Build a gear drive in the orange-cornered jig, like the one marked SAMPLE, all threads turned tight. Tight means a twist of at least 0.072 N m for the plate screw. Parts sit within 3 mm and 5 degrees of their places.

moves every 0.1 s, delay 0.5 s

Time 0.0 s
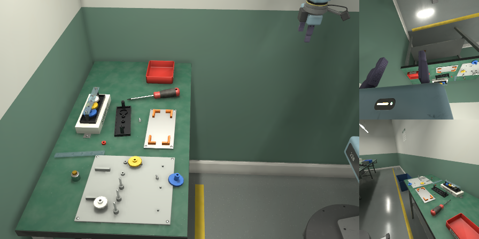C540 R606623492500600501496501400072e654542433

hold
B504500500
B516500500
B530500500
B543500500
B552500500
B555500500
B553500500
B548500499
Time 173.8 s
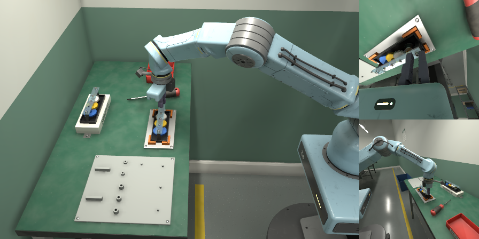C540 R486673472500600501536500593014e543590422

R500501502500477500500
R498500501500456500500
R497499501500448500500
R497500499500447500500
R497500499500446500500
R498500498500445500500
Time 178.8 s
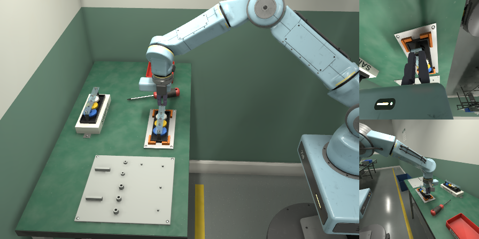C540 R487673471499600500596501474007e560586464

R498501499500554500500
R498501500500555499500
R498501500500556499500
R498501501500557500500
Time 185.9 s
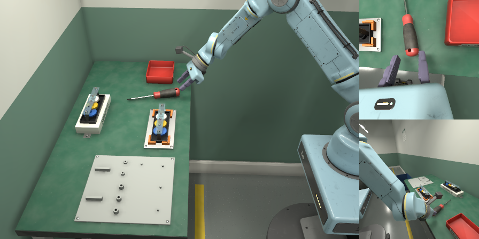C540 R500676508430571489483499598042e578580478

R494507498
hold
hold
R500500500500499500460
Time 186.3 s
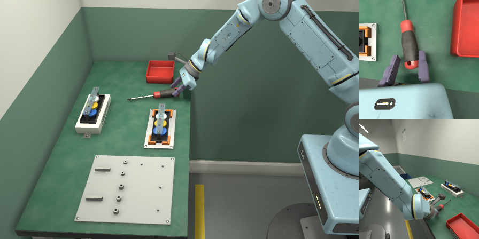C540 R492682506430571488483499598042e572587478

R500500500500499500460
R500500500500500500460
R500500500
hold
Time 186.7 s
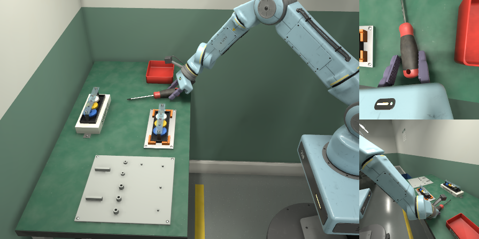C540 R490684506430571489483499598042e570589478

hold
hold
hold
R500494500
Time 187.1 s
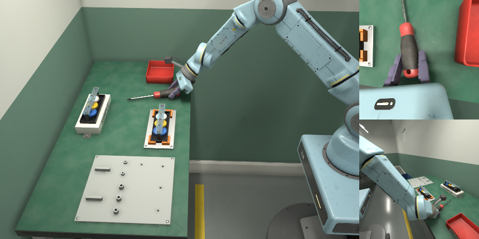C540 R490684506430571488482499598033e570589478

R500487500
R500477500
R500469499500499499500
R500464496501495495500
R499463492502490490500
R500467487505484484500e481488462
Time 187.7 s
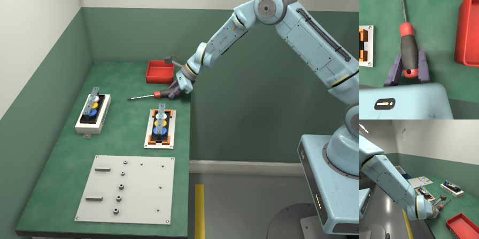C540 R490682506430571488482499598032e571587477

R501472485508481479500e472496457
R501472483510479477500e472502459
R501472483513477477500e478504466
R501472483516475477500e479507467
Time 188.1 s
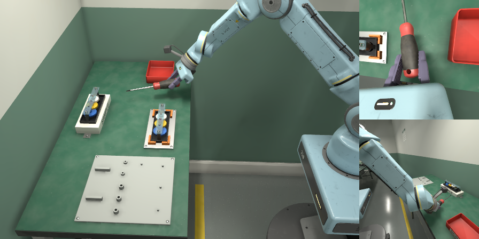C540 R491671505433573486479499598032e571581472

R500468482521472476500e479506462
R500463481525469476500e483503458
R499459481530468478500e489496453
R497458482533467481500
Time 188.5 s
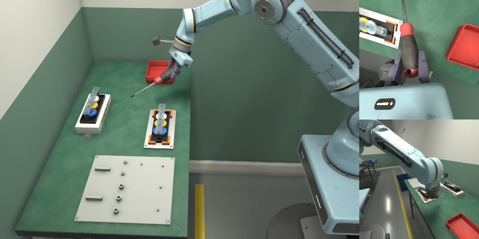C540 R491656498466592481449499586032e559578452

R495459483534468486500
R494465484532471490500
R495480487525477494500
R496500491516485497500
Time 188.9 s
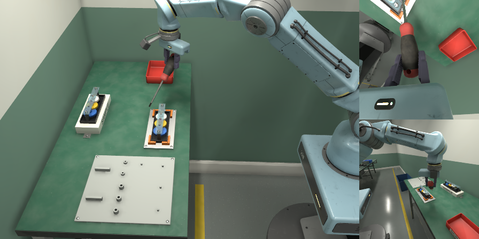C540 R492643492500600503421499561032e553579439

R498517496508492499500
R499527498
R499530499
R499530500
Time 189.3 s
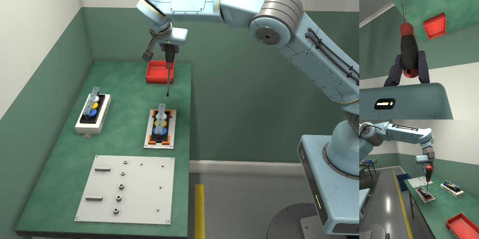C540 R490626485509585552402499518032e555573416

R500524500
R501516500
R501508500
R500504500
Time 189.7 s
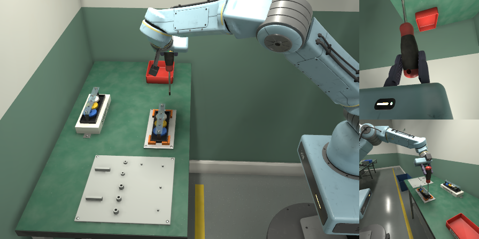C540 R489632482502576566400500504032e554574407

hold
hold
hold
R500502500
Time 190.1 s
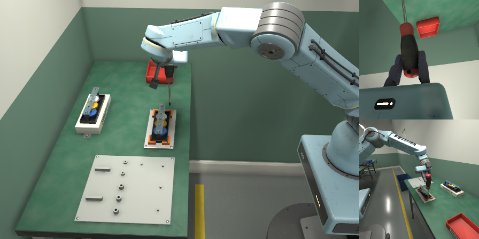C540 R489642482502576565400500504032e552577407

R500506500
R500508499501500500500
R500507499499500500500
R500504498492500500500
R500501498485500500500
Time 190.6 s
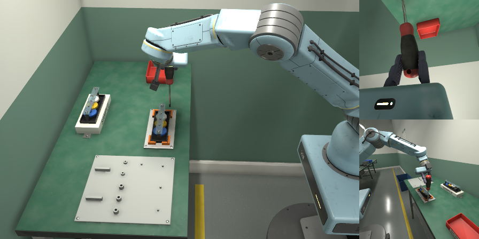C540 R489642482502576565400500504032e552577407

R500500496480500501500
R500500497479500501500
R500500499479500501500
R500501498479500500500
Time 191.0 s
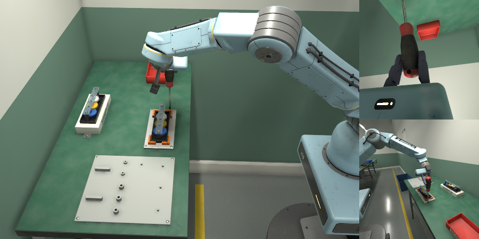C540 R488645482502576565400500503032e551578407

R500500499480500501500
R500500497479500501500
R500501497478500501500
R500502499480500501500
